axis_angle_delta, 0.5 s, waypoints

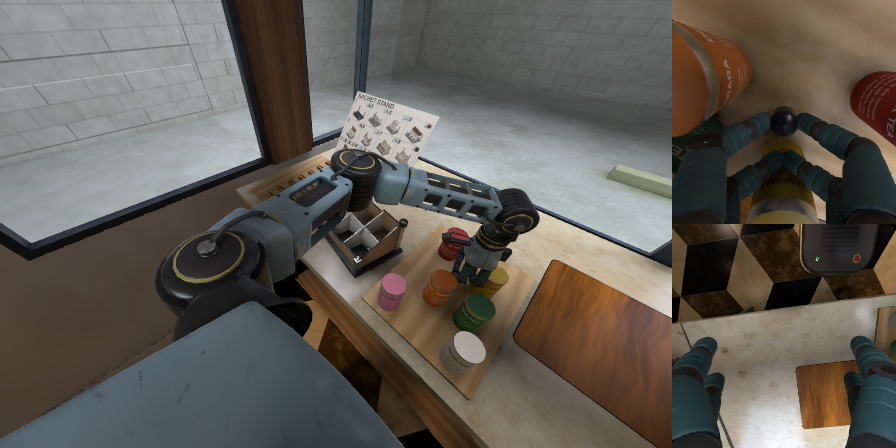R 343 -329 333, 0 0 -100, 0 100 0, 112, tips 19 -66 131, 19 66 131, -19 66 131, -19 -66 131. L 551 135 58, 0 0 -100, 83 55 0, 18, tips 19 17 130, 19 -17 131, -19 -6 127, -19 5 127. Base. Head 55 45. Camera 100 66 562, 40 58 -71, 82 -57 0

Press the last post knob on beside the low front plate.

right position: 0.0 0.0 0.0; rotation: -0.42 -0.91 0.01 0.1
left position: -7.3 6.5 8.0; rotation: 0.00 0.00 -1.00 29.0; gripper: 0.3; thumb: 0.0 -1.2 -0.4; index: 0.0 2.1 -0.9; middle: 0.0 0.8 -0.4; ring: 0.0 -0.7 -0.3
base: 0.0 0.0 0.0
